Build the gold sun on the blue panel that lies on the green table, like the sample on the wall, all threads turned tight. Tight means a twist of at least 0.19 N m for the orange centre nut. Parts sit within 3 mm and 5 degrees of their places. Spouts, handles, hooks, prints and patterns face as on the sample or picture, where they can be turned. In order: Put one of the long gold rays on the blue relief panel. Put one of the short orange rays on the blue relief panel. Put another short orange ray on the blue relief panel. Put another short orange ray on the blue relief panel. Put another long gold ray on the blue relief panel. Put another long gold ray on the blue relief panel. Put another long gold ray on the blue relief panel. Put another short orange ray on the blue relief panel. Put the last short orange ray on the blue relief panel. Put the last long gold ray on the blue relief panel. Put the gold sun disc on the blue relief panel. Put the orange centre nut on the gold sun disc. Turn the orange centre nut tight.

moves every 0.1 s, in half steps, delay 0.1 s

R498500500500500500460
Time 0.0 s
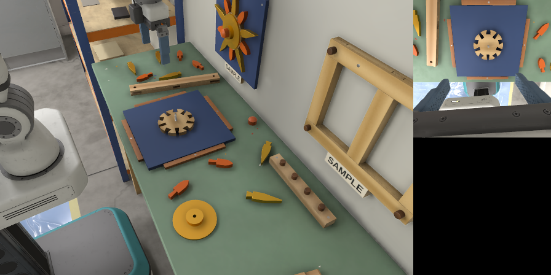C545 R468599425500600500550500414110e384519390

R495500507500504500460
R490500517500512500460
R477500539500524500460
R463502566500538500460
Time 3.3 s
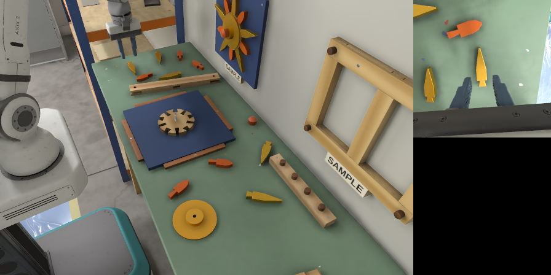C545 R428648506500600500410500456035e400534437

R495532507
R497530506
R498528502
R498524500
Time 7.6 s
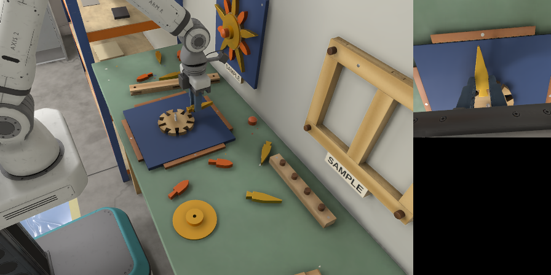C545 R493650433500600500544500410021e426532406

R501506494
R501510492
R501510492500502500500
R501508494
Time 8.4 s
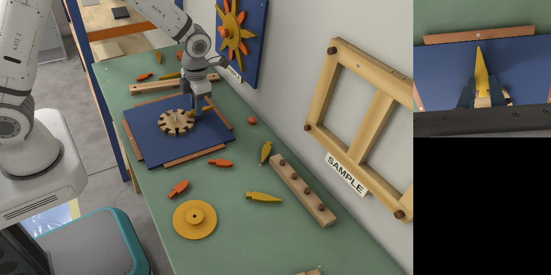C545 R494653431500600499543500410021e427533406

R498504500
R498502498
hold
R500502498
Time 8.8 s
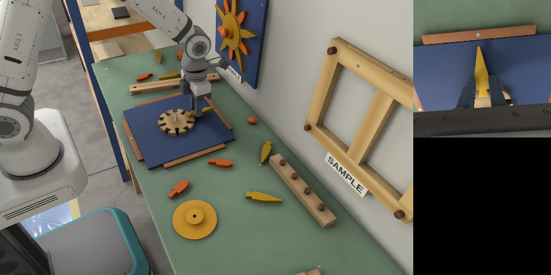C545 R494653431500600499543500410021e428533407

R498504500
R498508500
R498510500
R498510500
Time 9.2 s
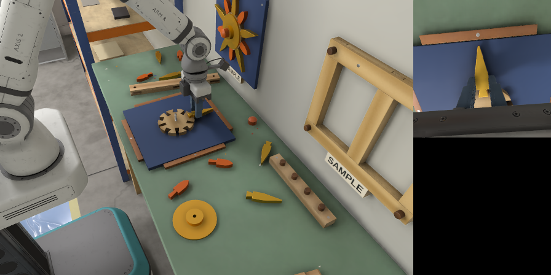C545 R494655431500600499543500410021e428534407

R498510500
hold
hold
hold
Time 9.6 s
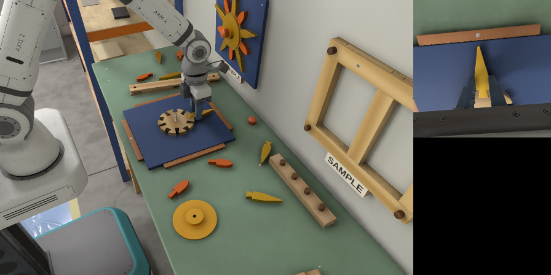C545 R494656431500600499543499410021e430534407

R498498498502500500514
hold
R498500500
hold
R498500500
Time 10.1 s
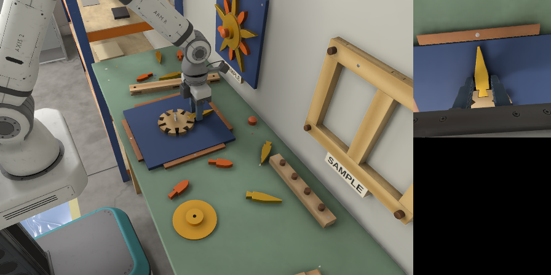C545 R494656431500600500543500410033e430534407

hold
R498492498
R498482500
R495468503
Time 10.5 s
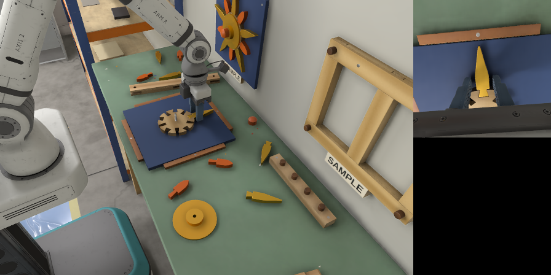C545 R493656431500600500543500410035e429534407

R488458511
R474462529500496500500
R455478550500494500500
R435490574500492500500
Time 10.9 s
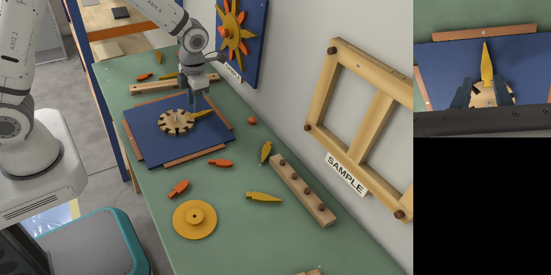C545 R491649434500600500544500410035e424531407

R419498592500488500500
R409498603500486500500
R405500606500486500500
R407500606500488500500
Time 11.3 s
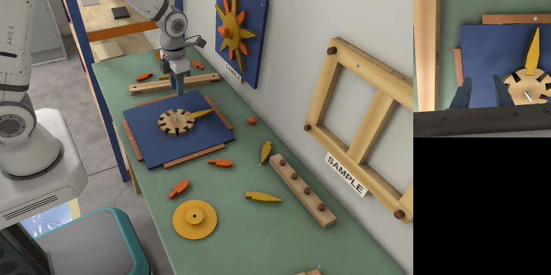C545 R475648452500600500551500414035e416529413

R407500606502488500500
R409500605502488500500
R412500599502488500500
R426502585502488500500
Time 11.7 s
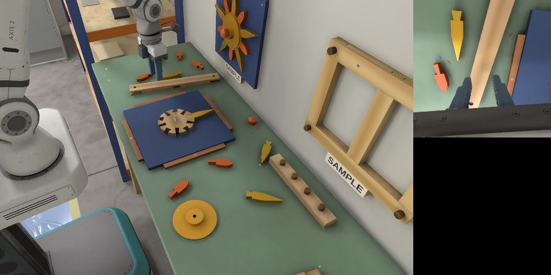C545 R456648475501600500558499419035e408529421

R443506563500492502500
R464510540500496502500
R483512520
R493512505502498500500
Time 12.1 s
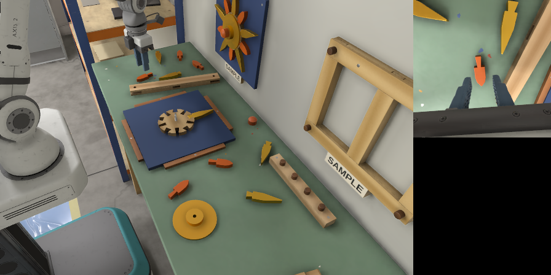C545 R443649489500600499563499422035e405531429

hold
hold
hold
R498508498
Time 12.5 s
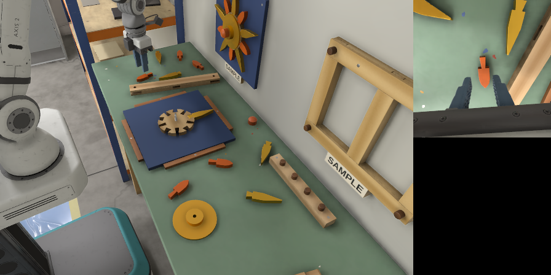C545 R442650490500600500564500423035e405531430

R499518496
R499524494
R501526494
R501526496
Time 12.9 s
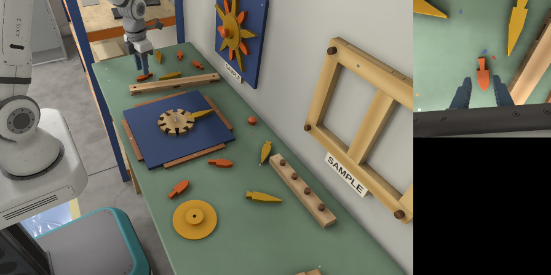C545 R443654489500600500564500423035e406532431

R498524498
R498516498
R498510498
hold
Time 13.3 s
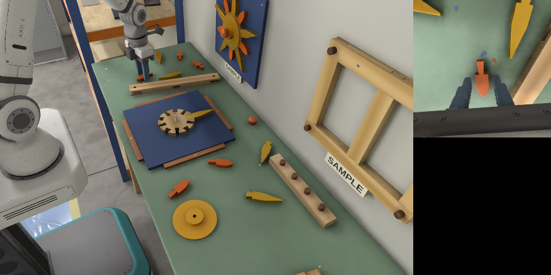C545 R443659489500600500564500423035e408534433

R498502500
hold
hold
R498500498500500500465
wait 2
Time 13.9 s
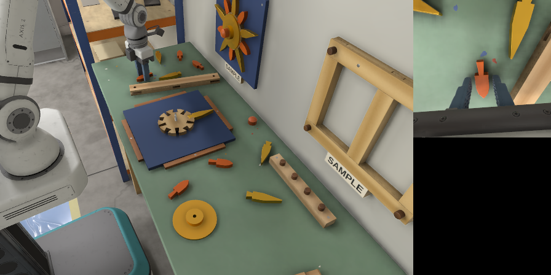C545 R443659489500600500564500423035e408534434

hold
hold
hold
R498496500
R498486500
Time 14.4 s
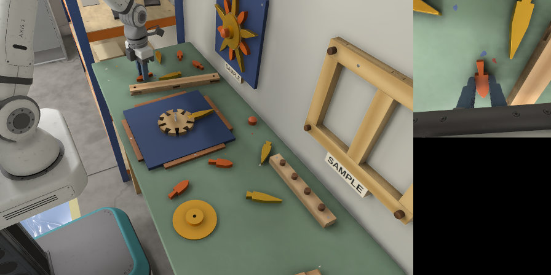C545 R443659489500600500564500423021e408534434

R500474498
R501458494
R502446484
R510454459500504500500
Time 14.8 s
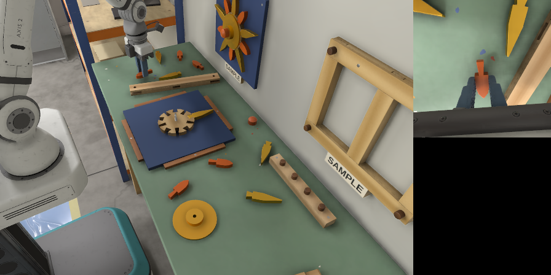C545 R443654489500600500564500423021e406532431

R518474430500508500500
R526490399500510500500
R531496377500512500500
R534498365498514500500
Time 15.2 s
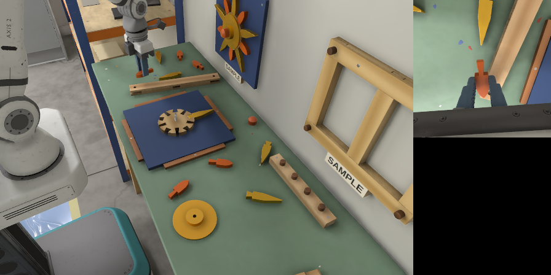C545 R447648475500600500560500420021e404527420

R535498363498514500500
R535498363498514498500
R535498361498514498500
R534500367498512500500
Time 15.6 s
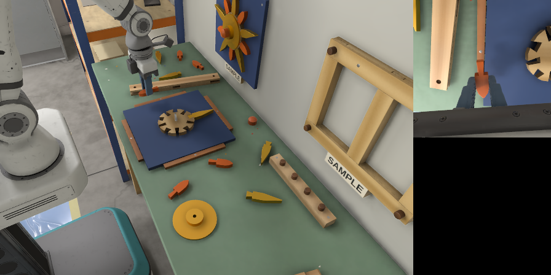C545 R454648446500600501552501414021e402523406

R531502377498512500500
R525508403498510500500
R518516430498506500500
R509520461
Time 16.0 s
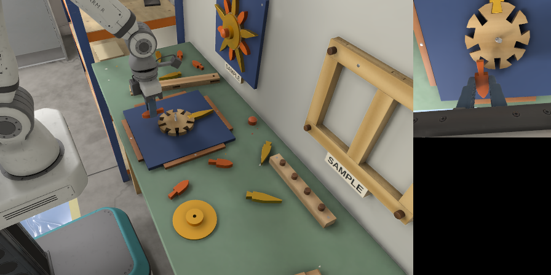C545 R461648421500600501544501410021e401522397

R502516484
R499508496
R500502500500502498500
R500500500
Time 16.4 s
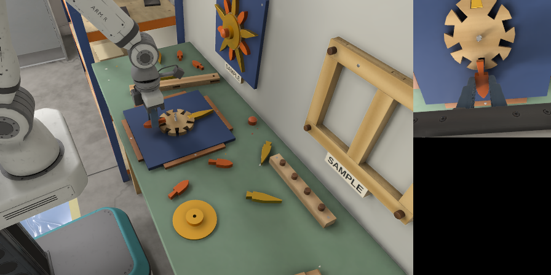C545 R462651416500600500543500410021e404523397

R498500500500500500500
hold
hold
R498502498
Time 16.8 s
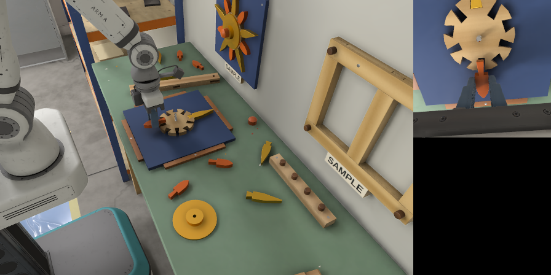C545 R462652416500600500543500410021e404523397

R499502496
R497504495
hold
R498504498
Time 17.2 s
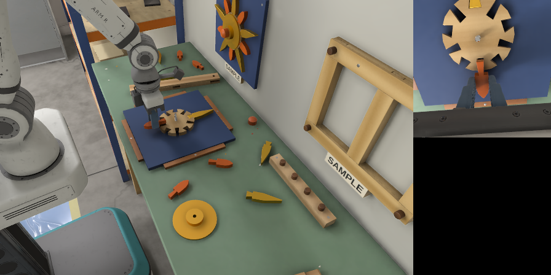C545 R462652416500600500543500410021e405523397

R498504498
R498504498
R496504497
hold
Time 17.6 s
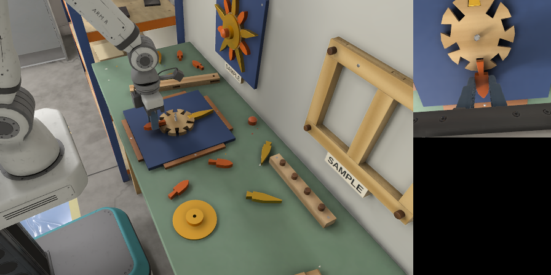C545 R462653416500600500543500410021e405523397

R498502500
hold
R500502500
R502500500
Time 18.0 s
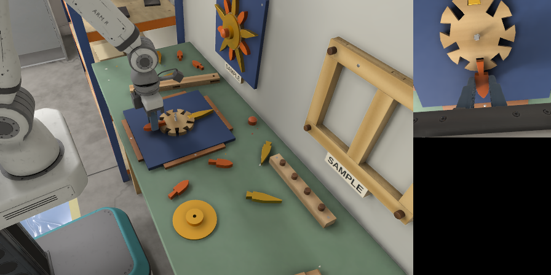C545 R462654416500600500543500410021e406523397

hold
R498500502
R496502499
R498504498
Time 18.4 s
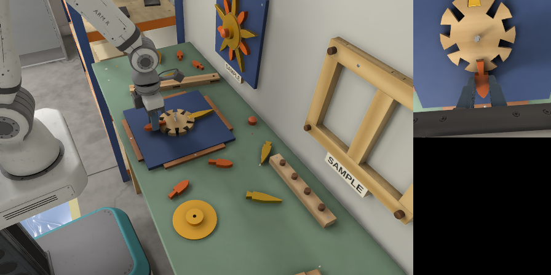C545 R462654416500600500543500410021e406523397

R498508498
R498510498
R498512500
R498510500
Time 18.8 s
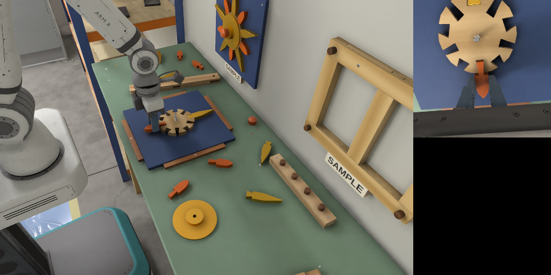C545 R462655416500600500543500410021e408523398

hold
hold
hold
hold
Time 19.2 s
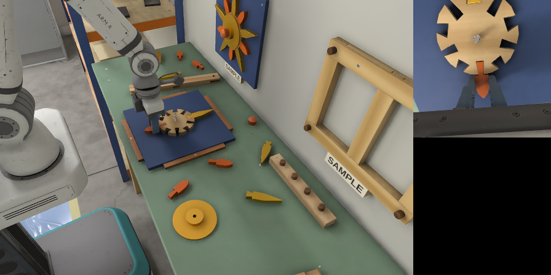C545 R462657416500600500543500410021e409524398

R500500500500500500514
hold
R498500498
hold
R498494500
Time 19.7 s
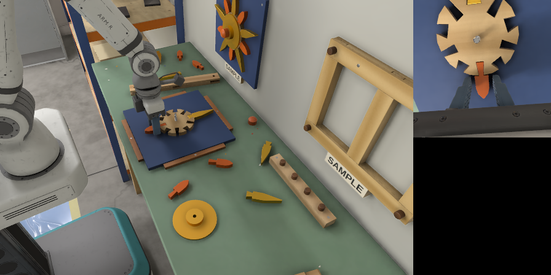C545 R462657416500600500543500410035e409524398

R498482500
R501468494
R504456486500496500500
R514460472500492500500
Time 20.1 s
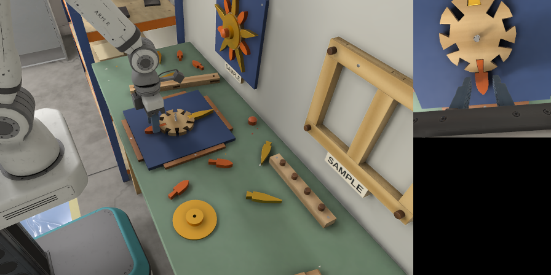C545 R462653415500600500543500410035e406523397

R527476449500488500500
R538492424500484500500
R549498406500478500500
R555500392500474500500
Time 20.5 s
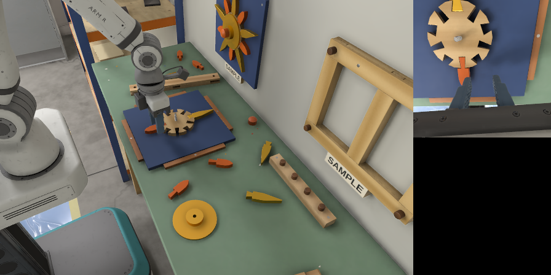C545 R468648405500600500550500414035e404522393

R558500387500474500500
R555502388500474500500
R552500396498476498500
R544502413498480498500
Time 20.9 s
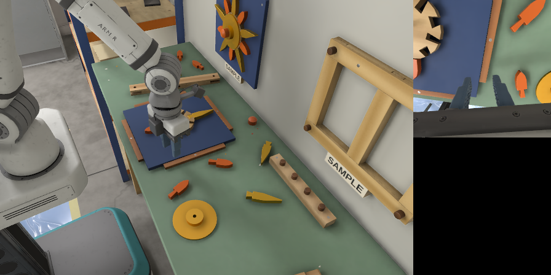C545 R480648382499600501566501425035e413525386

R533506436498484500500
R520512460498490500500
R509514481
R501510492
